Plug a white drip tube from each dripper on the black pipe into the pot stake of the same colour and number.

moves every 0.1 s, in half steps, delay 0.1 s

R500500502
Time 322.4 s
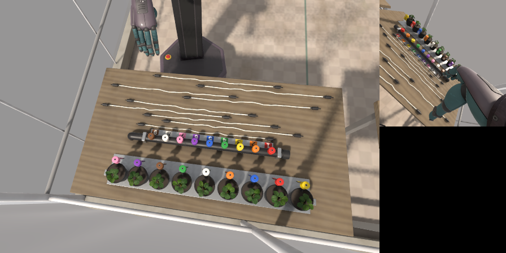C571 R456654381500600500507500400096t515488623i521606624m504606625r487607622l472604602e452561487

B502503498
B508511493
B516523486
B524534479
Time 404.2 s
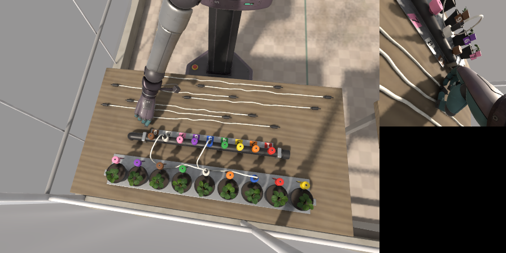C571 R431730338463593504489500401006t517532606i518562607m506544574r490540566l479539559e487601374

Rt500502500i500495501
hold
Rt500497500i500499500
Rt502510494i502490494m500500499r500500499l500500499
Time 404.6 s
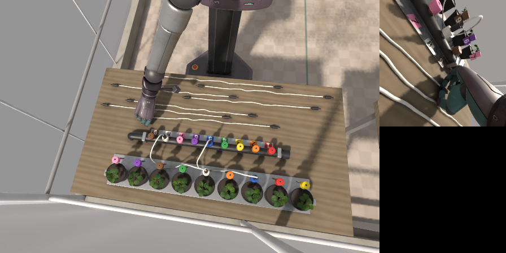C571 R431730338463593504489500401002t517534607i518559608m506544574r490540566l479539559e487601374

Rt504522485i505480485m500500497r500500497l500500497
Rt505529479i506475480
Rm500500497r500500497
Rt503527480i506474479m500500497r500500497l501501498
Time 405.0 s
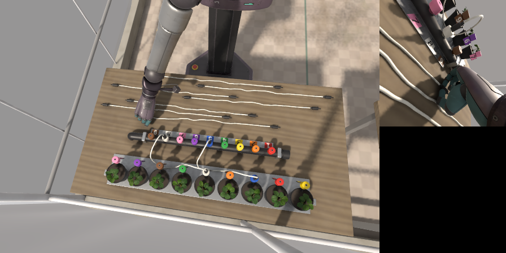C571 R431730338463593504489500401000t519537604i519558606m506544571r490540563l479539556e487601374

Rt503526481m500500497l501501498
Rm500500497r500500497l500501498
hold
Rm500500497r500501497l500500498
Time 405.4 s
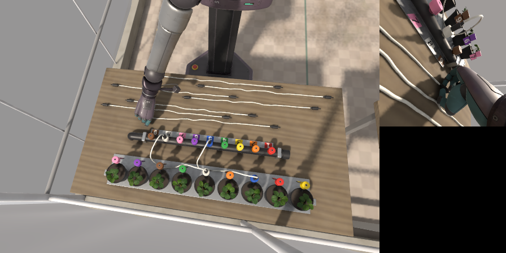C571 R431730338463593504489500401000t518538604i519558607m507544567r490540559l479541553e486601374

hold
R503496504m500500497l500501498
R503486504m500501498r500501498
R504476501i507472478m500501498
R510468497t503522484i506475481m500501498l500501499
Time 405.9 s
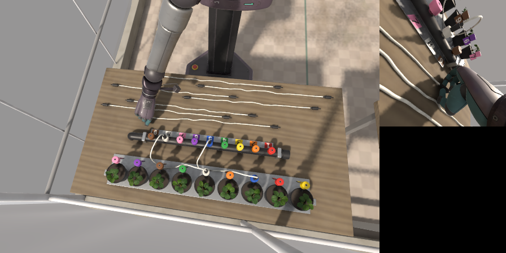C571 R431728338463593504489500401000t518538605i519558607m507545563r490541556l478542552e487600375

R513468492495502497500t502519488i505478485m500501497r499501498l500501498
R517474489491508491500t501515491i504481488
R517478489481514485500t501511494i503485491
R521478489472522476500t501511494r500502500
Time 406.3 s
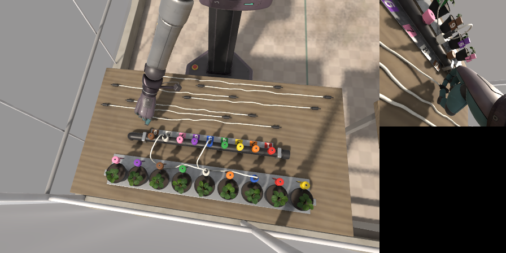C571 R434724336467594501485496401000t517537605i519558608m507546561r490542555l478543550e487595377

R528476484465526469500m500500501
R535472478460530464500
R541470476458532462500
R544470473456534460500m500500501r500500501l500499501
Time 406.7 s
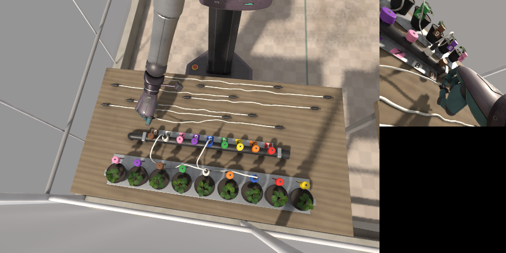C571 R441719332488597481463477410000t517536605i519558608m507546561r490544555l478543550e480592382

R546470473454534461500
R546470473454534461500e474504516
R546470473456534460500e477508512
R546470473456534460500
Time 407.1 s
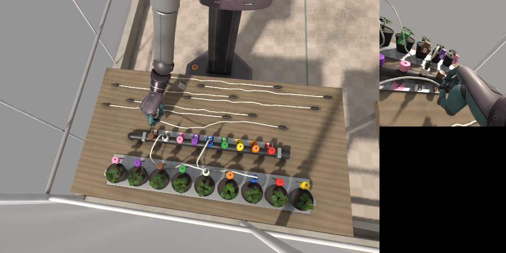C571 R449714326502591459442468425000t517536605i519558608m506546562r490544556l478542551e476592385

R546472471456534460500
R546472473456534460500
R548472472456534460500
R550472472456534460500
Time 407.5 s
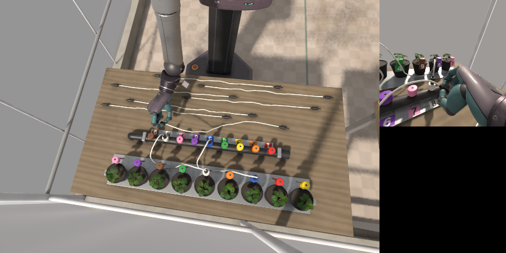C571 R457709320511575435421467448000t517536605i519558608m506546562r490544556l478542551e472595386

R548472470454534461500
R546472471454534461500
R544476471454534461500
R542482473456532460500
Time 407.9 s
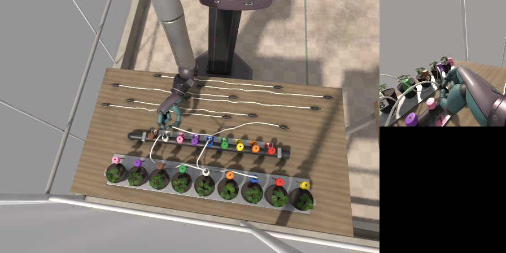C571 R466703314511552415406478474000t517536605i519558608m506546562r490544556l478542551e469602385

R536494470458532464500
R531506465463528467500
R523516464469524472500t502511495l501500500
R514522470477516479500
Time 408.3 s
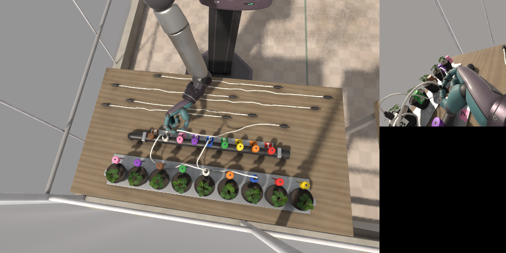C571 R471703308503530405400494495000t517536605i519558608m506546562r490544556l478542551e468613383

R505520481484510488500
R501512492491506493500
R502504498
hold
